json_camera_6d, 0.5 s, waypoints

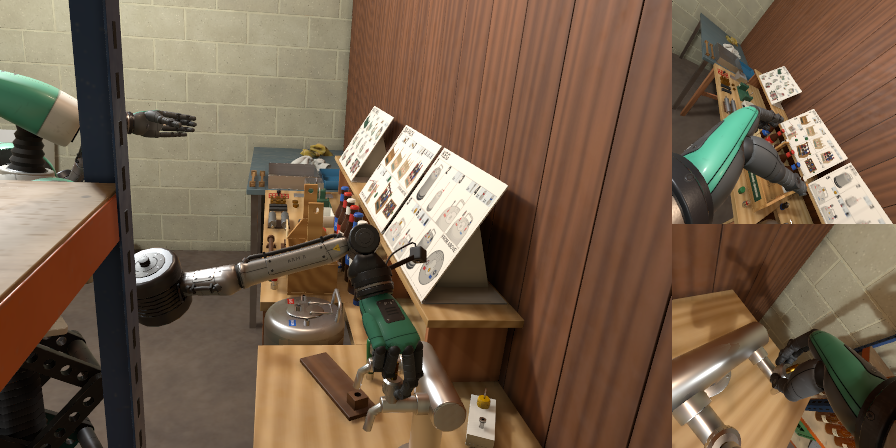R 93 245 829, -6 95 31, 47 30 -83, 16, tips 21 33 123, 24 61 124, 6 67 126, -10 42 56, -22 42 51. L -417 -280 1468, 99 16 -3, -7 29 -96, 96, tips 15 12 123, 21 -106 124, 4 -106 125, -13 -107 122, -28 -104 102. Base. Camera 1494, 6 -95 -31
{"right": {"position": [0.093, 0.245, 0.829], "rotation": [0.879, -0.097, 0.466, 0.473, 0.298, -0.829], "gripper": 0.016, "thumb": [0.021, 0.033, 0.123], "index": [0.024, 0.061, 0.124], "middle": [0.006, 0.067, 0.126], "ring": [-0.010, 0.042, 0.056], "little": [-0.022, 0.042, 0.051]}, "left": {"position": [-0.417, -0.280, 1.468], "rotation": [0.141, -0.945, -0.294, -0.073, 0.286, -0.956], "gripper": 0.096, "thumb": [0.015, 0.012, 0.123], "index": [0.021, -0.106, 0.124], "middle": [0.004, -0.106, 0.125], "ring": [-0.013, -0.107, 0.122], "little": [-0.028, -0.104, 0.102]}, "base": [0.000, 0.000, 0.000]}

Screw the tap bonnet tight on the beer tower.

{"right": {"position": [0.091, 0.244, 0.830], "rotation": [0.943, -0.048, 0.331, 0.328, 0.315, -0.891], "gripper": 0.001, "thumb": [0.017, 0.047, 0.118], "index": [0.023, 0.055, 0.122], "middle": [0.005, 0.050, 0.119], "ring": [-0.010, 0.043, 0.056], "little": [-0.022, 0.042, 0.051]}, "left": {"position": [-0.418, -0.280, 1.468], "rotation": [0.140, -0.946, -0.294, -0.073, 0.286, -0.955], "gripper": 0.096, "thumb": [0.015, 0.012, 0.123], "index": [0.021, -0.106, 0.124], "middle": [0.004, -0.106, 0.125], "ring": [-0.013, -0.107, 0.122], "little": [-0.028, -0.104, 0.102]}, "base": [0.000, 0.000, 0.000]}
